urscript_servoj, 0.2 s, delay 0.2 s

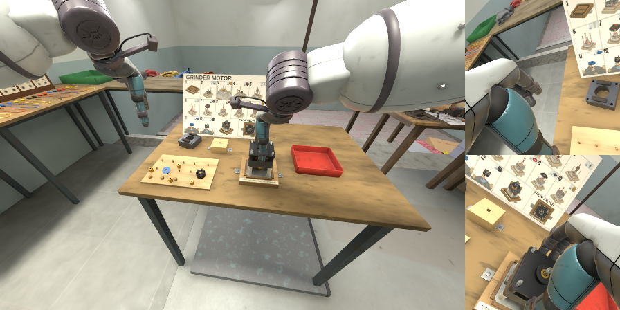R joints -23 142 65 123 70 -71 92, 694 -59 123, 0 0 -100, 100 -5 0, 78, tips 21 9 153, 34 107 155, 9 107 154. L joints 152 63 -98 116 71 -92 79, 724 331 220, 0 0 -100, -88 -48 0, 104, tips 25 7 154, 29 -127 154, 7 -108 154. Torso joints 277. Base. Head 4 38. Camera 265 6 419, 79 6 -61, 7 -100 0
servoj([-0.3929, 2.4751, 1.1397, 2.1438, 1.2201, -1.2442, 1.5996]) # right
rq_move(88) # right
set_thumb([0.021, 0.009, 0.153]) # right
set_index([0.034, 0.107, 0.155]) # right
set_middle([0.009, 0.107, 0.154]) # right
servoj([2.6502, 1.1020, -1.7077, 2.0244, 1.2312, -1.6074, 1.3748]) # left
rq_move(33) # left
set_thumb([0.025, 0.007, 0.154]) # left
set_index([0.029, -0.127, 0.154]) # left
set_middle([0.007, -0.108, 0.154]) # left
set_torso([0.277])
set_base([0.000, 0.000, 0.0000])
set_head([0.0745, 0.6608])

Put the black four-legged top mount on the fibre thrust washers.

servoj([-0.3934, 2.4751, 1.1395, 2.1443, 1.2177, -1.2445, 1.6009]) # right
rq_move(120) # right
set_thumb([0.022, 0.018, 0.153]) # right
set_index([0.034, 0.103, 0.155]) # right
set_middle([0.009, 0.101, 0.154]) # right
rq_move(0) # left
set_thumb([0.022, 0.013, 0.152]) # left
set_index([0.034, -0.130, 0.153]) # left
set_middle([0.009, -0.130, 0.154]) # left
set_base([0.000, 0.000, -0.0002])
